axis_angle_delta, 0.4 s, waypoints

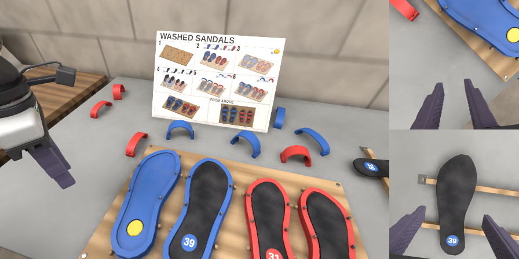R 593 -451 109, 0 0 -100, -100 0 0, 97. L 299 340 114, 0 -1 -100, -60 -80 1, 35. Base. Camera 151 22 435, 72 20 -66, 26 -96 0

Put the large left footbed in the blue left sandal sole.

right position: 0.3 0.1 -3.3; rotation: -0.21 -0.30 -0.93 0.8
left position: 0.0 0.0 0.0
base: 0.0 0.0 0.0
